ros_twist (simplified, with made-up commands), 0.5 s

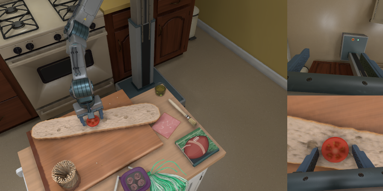R 521 -643 57, 0 0 -100, -9 -100 0, 72. L 451 377 465, 0 0 -100, 0 -100 0, 110. Camera 1135 -747 899, -55 33 -76, 53 85 -1

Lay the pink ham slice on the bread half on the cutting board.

right_twist: {linear: {x: 0.043, y: 0.066, z: 0.080}, angular: {x: 0.00, y: 0.00, z: 0.11}}
right_gripper: {position: 0.045}
left_twist: {linear: {x: 0.000, y: 0.000, z: 0.000}, angular: {x: 0.00, y: 0.00, z: 0.00}}
left_gripper: {position: 0.110}
